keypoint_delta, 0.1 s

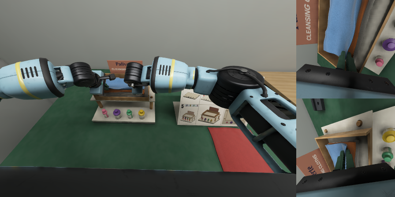R -50 385 434, 1 82 57, -1 57 -82, 6. L -243 384 433, 1 82 58, -1 58 -82, 6. Base. Camera 1370, 0 74 67, 100 0 0

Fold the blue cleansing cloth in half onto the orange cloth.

R499509491501497505501502497 L500509492500503496500498504
